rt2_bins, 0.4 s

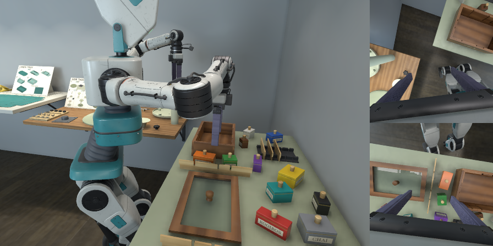R 404 -242 163, -1 0 -100, 43 90 0, 128. L 360 320 276, 0 0 -100, 0 -100 0, 128. Camera 98 -988 480, 22 92 -32, 97 -23 2

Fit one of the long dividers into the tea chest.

0 127 128 86 128 127 128 104 128 128 128 128 128 128 0
